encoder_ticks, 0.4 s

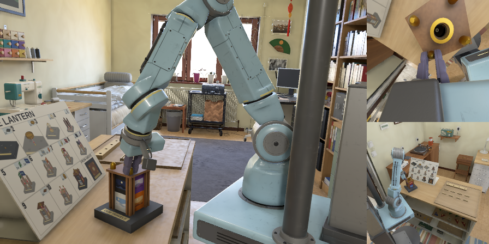R joints -25 25 43 128 -72 53 111, 315 310 151, 34 -8 -94, -24 -97 0, 13. Torso joints 564. Base. Camera -179 821 413, 54 -82 -19, -83 -56 4
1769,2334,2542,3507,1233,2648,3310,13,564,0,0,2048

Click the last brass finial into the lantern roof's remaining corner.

1766,2337,2539,3508,1228,2645,3317,28,564,0,0,2048
